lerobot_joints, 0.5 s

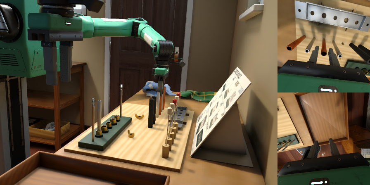R joints 114 80 -101 109 -82 100 -147, 485 -476 294, 0 0 -100, -6 -100 0, 34. L joints 94 48 -107 106 -91 76 -122, 563 242 121, 0 0 -100, 1 -100 0, 31. Torso joints 645. Base. Camera 778 -922 387, -26 94 -22, 96 28 4
{"right_j1.pos": 113.6, "right_j2.pos": 79.7, "right_j3.pos": -101.2, "right_j4.pos": 109.4, "right_j5.pos": -82.1, "right_j6.pos": 99.6, "right_j7.pos": -146.8, "right_grip.pos": 31, "left_j1.pos": 94.5, "left_j2.pos": 48.1, "left_j3.pos": -107.0, "left_j4.pos": 106.2, "left_j5.pos": -91.1, "left_j6.pos": 76.1, "left_j7.pos": -121.8, "left_grip.pos": 28, "t1.pos": 644.9, "forward.pos": 0.0, "left.pos": 0.0, "turn_left.pos": 0.0}

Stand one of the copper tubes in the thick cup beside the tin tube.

{"right_j1.pos": 113.6, "right_j2.pos": 79.7, "right_j3.pos": -101.2, "right_j4.pos": 109.3, "right_j5.pos": -82.1, "right_j6.pos": 99.6, "right_j7.pos": -146.8, "right_grip.pos": 31, "left_j1.pos": 94.5, "left_j2.pos": 48.0, "left_j3.pos": -107.0, "left_j4.pos": 106.2, "left_j5.pos": -91.1, "left_j6.pos": 76.2, "left_j7.pos": -121.7, "left_grip.pos": 0, "t1.pos": 644.9, "forward.pos": 0.0, "left.pos": 0.0, "turn_left.pos": 0.0}
